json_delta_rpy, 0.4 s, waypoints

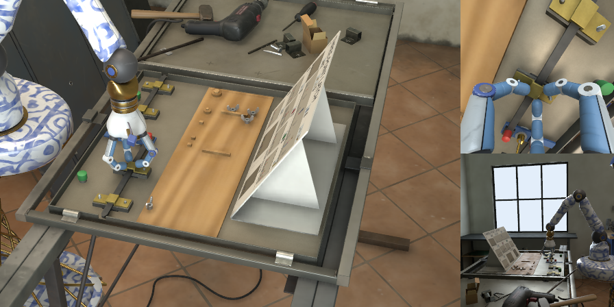R 441 -70 923, 5 -11 -99, -100 0 -6, 24, tips 0 -21 133, 17 9 132, -16 9 132. Base. Camera 1014 -1362 2024, -20 77 -61, 97 26 1

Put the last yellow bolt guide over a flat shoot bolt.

{"arm": {"position": {"x": 0.2, "y": 0.0, "z": -0.3}, "rotation": {"roll": 0.0, "pitch": -0.1, "yaw": 0.0}, "grip": 0.19, "thumb": {"thumb_x": 0.0, "thumb_y": -2.2, "thumb_z": 0.1}, "index": {"index_x": 2.1, "index_y": 0.9, "index_z": 0.3}, "middle": {"middle_x": -2.0, "middle_y": 1.0, "middle_z": -0.1}}}
